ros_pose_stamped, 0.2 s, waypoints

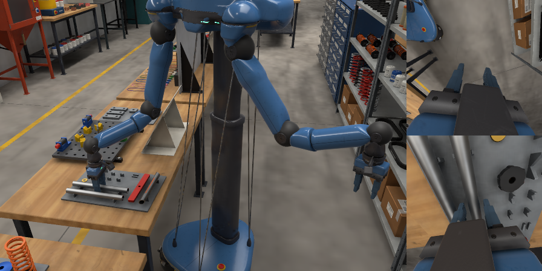R 484 -275 38, 0 0 -100, -86 -51 0, 42. L 37 746 286, 0 1 -100, 0 100 1, 47. Base. Camera 1098 996 1028, -63 -61 -48, -68 73 -2
right_pose: {position: {x: 0.4839, y: -0.2754, z: 0.0385}, orientation: {x: 0.868, y: -0.496, z: -0.001, w: 0.001}}
right_gripper: {position: 0.0423}
left_pose: {position: {x: 0.0375, y: 0.7455, z: 0.2856}, orientation: {x: -0.002, y: -1.000, z: -0.007, w: 0.002}}
left_gripper: {position: 0.0474}
base: {forward: 0.0000, left: 0.0000, turn_left: 0.000}

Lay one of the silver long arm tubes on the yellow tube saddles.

right_pose: {position: {x: 0.4836, y: -0.2758, z: 0.0389}, orientation: {x: 0.868, y: -0.496, z: -0.001, w: 0.001}}
right_gripper: {position: 0.0143}
left_pose: {position: {x: 0.0379, y: 0.7452, z: 0.2854}, orientation: {x: -0.002, y: -1.000, z: -0.001, w: 0.001}}
base: {forward: 0.0001, left: 0.0002, turn_left: 0.000}
